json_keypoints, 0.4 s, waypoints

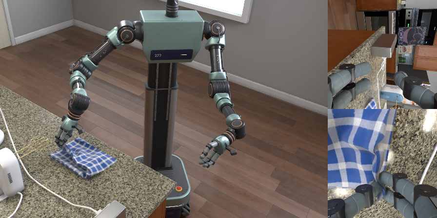R 460 -580 999, 16 -45 -88, 76 -51 40, 0, tips 0 -9 146, 12 4 148, -12 4 147. L 726 38 1076, 53 -81 -24, 10 -22 97, 28, tips 0 23 145, 12 -22 146, -12 -22 146. Camera 1742 -362 2061, -81 17 -56, 17 98 6
{"right": {"points": [440.7, -526.3, 1104.8, 452.3, -574.6, 995.1, 467.5, -584.9, 1003.0], "thumb": [0.0, -8.8, 146.2], "index": [11.5, 3.7, 147.7], "middle": [-11.5, 4.2, 147.5]}, "left": {"points": [662.7, 135.4, 1105.3, 728.7, 32.5, 1099.7, 723.9, 43.1, 1053.1], "thumb": [0.0, 23.0, 145.4], "index": [11.5, -22.1, 146.5], "middle": [-11.5, -22.2, 146.4]}}

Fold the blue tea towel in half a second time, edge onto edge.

{"right": {"points": [440.4, -527.2, 1099.4, 453.8, -577.1, 990.6, 468.8, -587.4, 999.0], "thumb": [0.0, 4.1, 140.8], "index": [11.5, -7.8, 142.6], "middle": [-11.5, -6.9, 142.6]}, "left": {"points": [663.3, 135.8, 1104.9, 729.4, 32.9, 1099.4, 724.5, 43.5, 1052.8], "thumb": [0.0, 22.9, 145.4], "index": [11.5, -22.8, 146.1], "middle": [-11.5, -22.8, 146.5]}}
